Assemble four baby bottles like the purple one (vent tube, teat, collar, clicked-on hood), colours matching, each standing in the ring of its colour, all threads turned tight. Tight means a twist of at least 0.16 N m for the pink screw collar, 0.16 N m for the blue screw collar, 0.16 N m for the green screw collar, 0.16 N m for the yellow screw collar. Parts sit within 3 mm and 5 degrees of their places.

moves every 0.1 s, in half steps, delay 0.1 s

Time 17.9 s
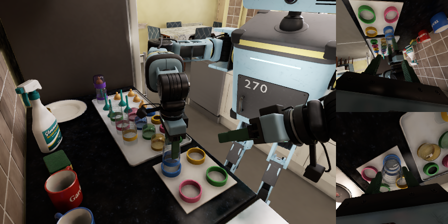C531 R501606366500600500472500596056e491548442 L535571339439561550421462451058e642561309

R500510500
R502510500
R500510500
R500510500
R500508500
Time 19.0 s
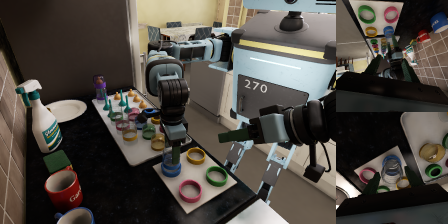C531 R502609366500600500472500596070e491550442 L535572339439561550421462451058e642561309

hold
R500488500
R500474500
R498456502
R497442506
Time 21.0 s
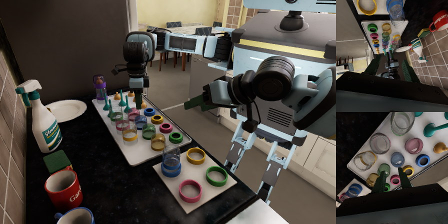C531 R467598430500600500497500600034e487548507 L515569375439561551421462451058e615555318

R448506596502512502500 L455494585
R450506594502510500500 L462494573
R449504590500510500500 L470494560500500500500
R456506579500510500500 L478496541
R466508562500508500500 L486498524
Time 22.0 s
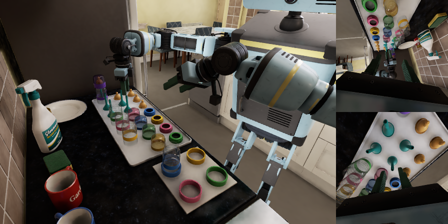C531 R448601464499600501511500599034e495551526 L504567397439562550421462452058e600550328

R500500500
hold
hold
R502514498
R504530498
R504540498
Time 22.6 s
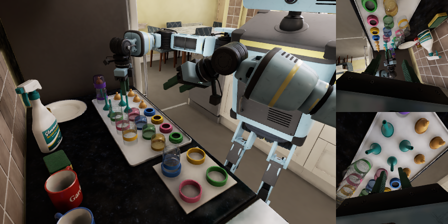C531 R448605464500600500511500599034e495552526 L504567397439562550421462452058e600550328

R502542500
R500532500
R500520500
hold
hold
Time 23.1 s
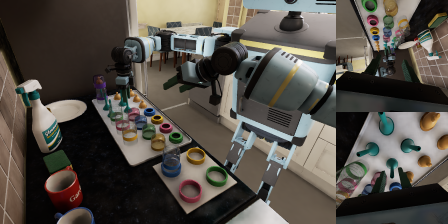C531 R449612464500600500512500599034e495553526 L504567397439562550421462452058e600550328

R500500500500500498474
hold
R500500500500500500500
hold
hold
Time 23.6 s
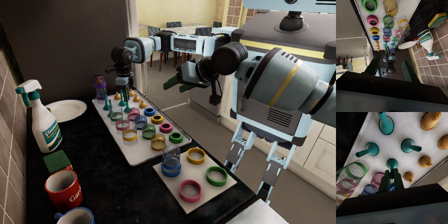C531 R449612464500600500511500599009e495553526 L504567397439562550421462452058e600550328

hold
R500500500500500500497
hold
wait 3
R500488500
R502472500
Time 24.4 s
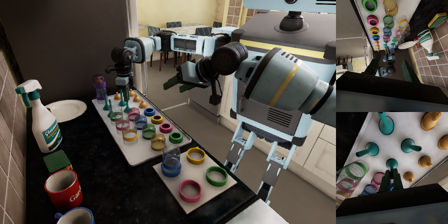C531 R449611464500600500511500599009e495553526 L504567397439562550421462452058e600550328

R506448495500498500500
R513428487500494500500
R527426471500486500500
R541432453500478500500e488480481
R556444440500472500500e485478473
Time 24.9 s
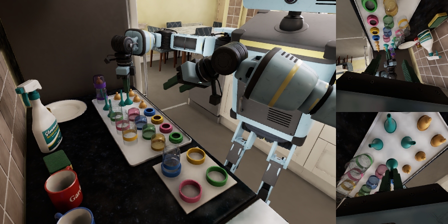C531 R453595459500600500504500600009e494549524 L504567397439562550421462452058e600550328

R561454433498470500500
R558464437488472499500
R550470444475476497500
R545472447470478497500
R543472447470480497500
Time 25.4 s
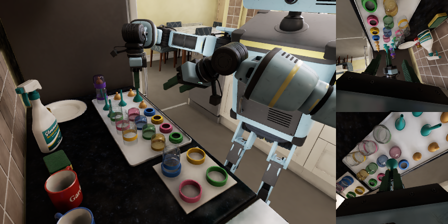C531 R469583441502599485476515596009e492547521 L504567397439562550421462452058e600550328

R545472447468480499500
R544472445468480501500
R545470447468480501500
R545470447468480503500
R545470447468480505500
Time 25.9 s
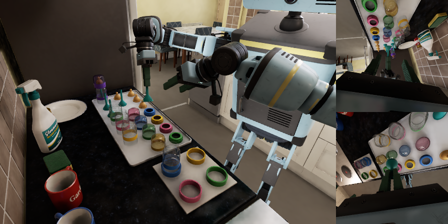C531 R481575426506590457459541581009e493547522 L504567397439562550421462452058e600550328

R545468447468480505500
R545468447468482505500
R543470451469484507500e502494504
R536474458473486507500
R527478467479490506500
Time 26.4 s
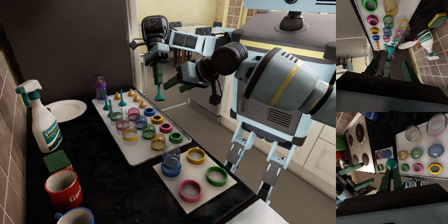C531 R493567412509575435443558559009e494547523 L504567397439562550421462452058e600550328

R518490478486494503500
R511492489492496501500
R506496495496498500500
R502498498
hold
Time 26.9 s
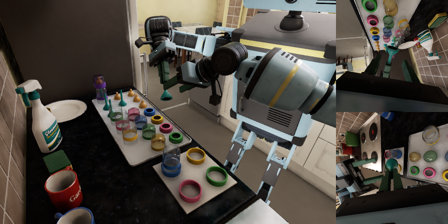C531 R496565409510571430440561553009e493547522 L504567397439562550421462452058e600550328

hold
L496510498
L492524499
L486542500
L480552500
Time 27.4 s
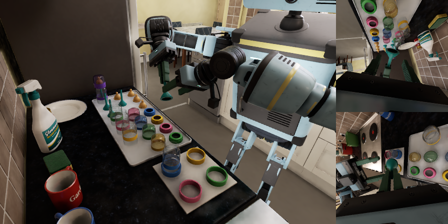C531 R496565409510571430440561553009e493547522 L502572397440562550421462452058e599553329

L476546505
L477532513
L483520514
L491512509
L496506502
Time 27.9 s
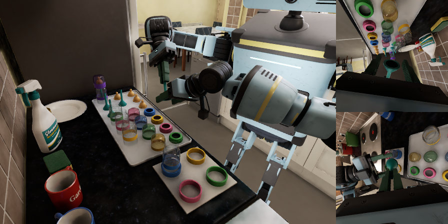C531 R496565409510571430440561553009e493547522 L497580400440562551421462452058e596558332

hold
L500500500
L500498500500500498480
hold
hold
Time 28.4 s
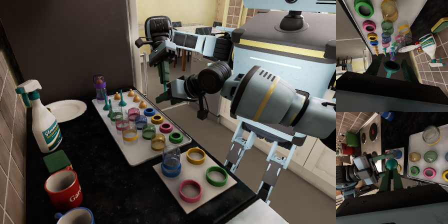C531 R496565409510571430440561553009e493547522 L497580400440562550421463452043e596557333

hold
hold
hold
R500500500500500500521
hold
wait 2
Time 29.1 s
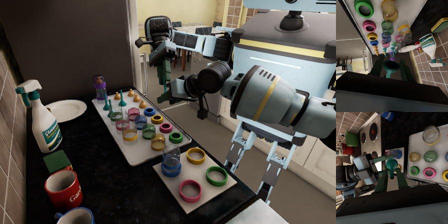C531 R496565409510571430441561553030e493547522 L497580400440562550421463452041e596557333

R500496504500500500504
R499488510
R497478525
R492466539
R487472548504502500500
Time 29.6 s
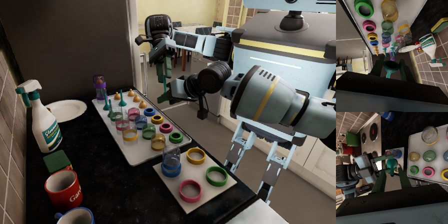C531 R495560414510571430441561553034e495547526 L497580399440562550421463452041e596557333

R485494550512504499500
R479520552520506498500
R474542555528510495500
R470556558532512495500
R470560562534512496500
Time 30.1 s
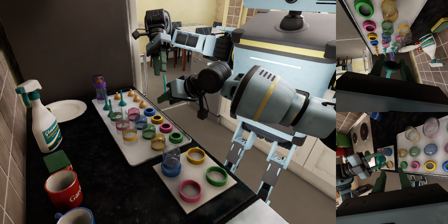C531 R490565427508581442446552566034e499548531 L497580399440562550421463452041e596557333

R470560562534514498500 L500500500485514514500
R468560562534514498500 L500500500461538534500
R468560562534514498500 L500500500445554546500
R470558562532514501500 L500500500441560549500
R470558562532514501500 L500500500439562551500
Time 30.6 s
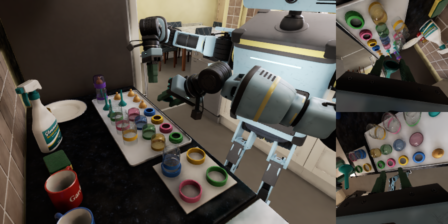C531 R481583446504596472458527587034e501550533 L497580400440562550428430500041e596557333

R470558560532514501500 L500500500439562553500
R470560560532516503500 L500500500441560551500
R470560562530516503500 L500500500441560551500
R469560564522516502500 L500500502439560553500
R467560566510518501500 L500500502439560553500e500492498
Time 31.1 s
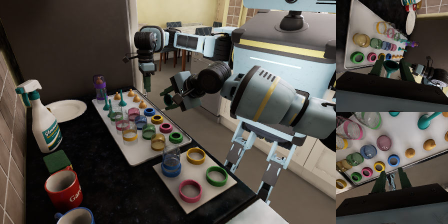C531 R472600463501600499471501596034e502551535 L497580400440562551487430570041e596558333

R470558560502516502500e527510531 L500500500439560551500
R477550547500512502500e523512524 L500500500439560551500e498500498
R483536530500508500500 L500500500439560551500
R490520515498506500500 L500496500439562553500
R497516508 L500502498454548539500
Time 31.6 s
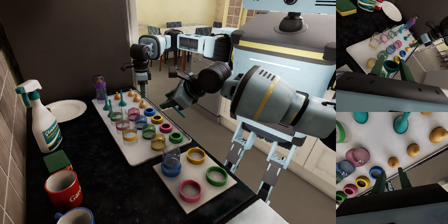C531 R467612475501600500482500598034e507553540 L497580400440562550556488582041e595557332

R498508502 L500500498478522518500
R498502500
hold
R500500500
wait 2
R500508500 L500498496502500504500
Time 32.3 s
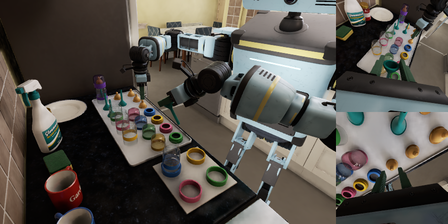C531 R466613475500600500482500598034e507553541 L497580400440562550565501576041e595557332

R500516498 L501494488507500507500
R500524498 L501490476511500513500
R500524498 L502486466516500518500
R500518500 L504482459521500524500
R500512500500500502475 L503480453523500526500
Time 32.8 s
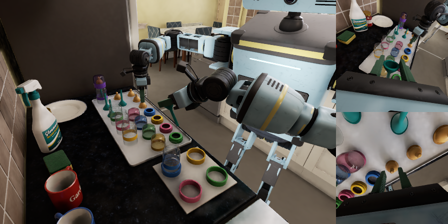C531 R466618475500600500482500598034e507554540 L497577393432547557565501576041e602566327

L504480447523500528500
R500502500 L506484445523500528500
L508490439523500528500
L507496433523500526500
L508500439518500522500
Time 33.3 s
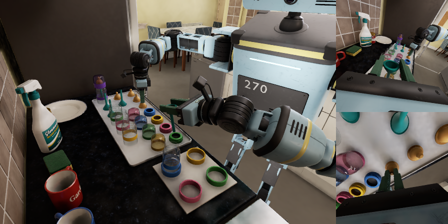C531 R466619475500600500482500598011e507554540 L499573379425518564565500576041e613585326

L507500451514500519500
L503500468509500513500
L502500482507500507500
L501500492502500504500
hold
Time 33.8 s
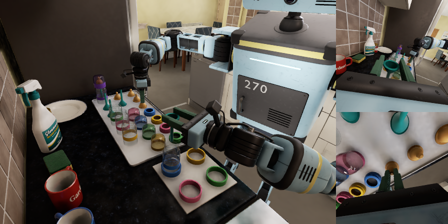C531 R466619475500600500482500598011e507554540 L500573369424501565565501576041e616594330

hold
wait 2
L500500502
L498500502
hold
hold
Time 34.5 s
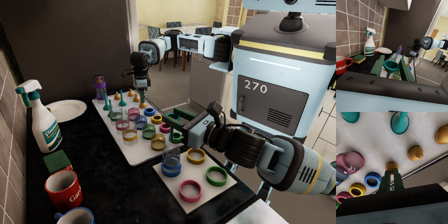C531 R466619475500600500482500598011e507554540 L500573369424501565565501576041e616594330

hold
R500488498 L500512502
R502476496 L500526502
R508460481500494500500 L500548500
R514450462500488500500 L500564500
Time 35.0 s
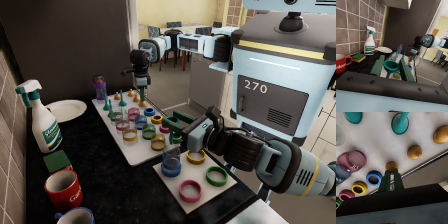C531 R467613472499600500479500598011e506553540 L500581370424501566566501576041e616597332

R519450438502484498500 L500572500
R525456419500480498500 L500568500
R529460410500476500500 L500558498
R530466408500474500500e453486435 L500544500
R530472404500472500500e454482427 L500528502
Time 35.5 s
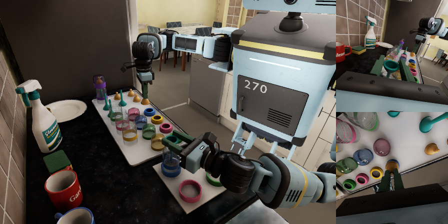C531 R474601449500600500459500591011e495552526 L500596370425501566566501575041e618606338

R530476402500472500500e455484416 L500518500
R532482402500474500500e459486414 L500514498
R532482402500474500500 L500510498
R532478402500472500500
R532478402500472500500 L500502500500500498534
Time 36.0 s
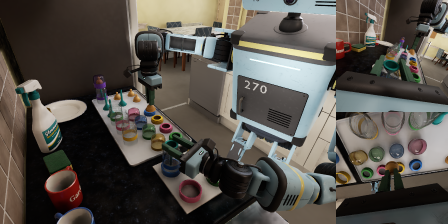C531 R482596424499600501438499579011e485547501 L500598370425501566566501575041e618607339

R532482402498474500500
R530482402498474500500
R530480402500472500500e498484404
R532480402500472500500e505480401
R532480402498474500500e512482402 L500508500498500496500
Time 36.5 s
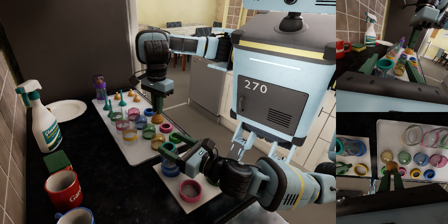C531 R492590395499600501419499558011e483543474 L500598370425502566566501575075e618606339

R532482402500474498500 L500520500493500493500
R530480404500474500500 L500534500489500487500
R528482408498474500500 L500548500484500482500
R524486423498478500500 L500550498484500482500
R520494440498482500500 L500544498486500483500
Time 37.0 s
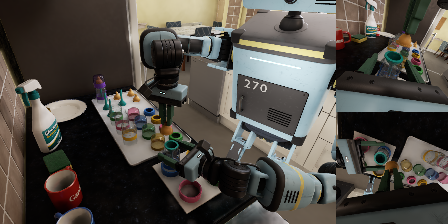C531 R499585372500600501408500540011e489540448 L500608369426518565566501575075e618603336

R512502461498490500500 L500534500489500487500
R506508479500494500500 L500520500493500491500
R503506492 L500508500
R502504496
hold
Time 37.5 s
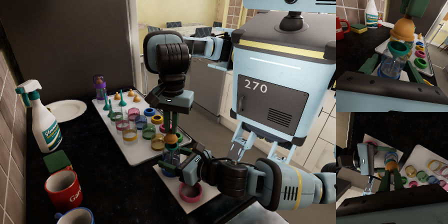C531 R501586366500600501406500534011e492541442 L500613369427527563566500575075e617601334

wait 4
R500500502
hold
hold
hold
R502502500
R506506497
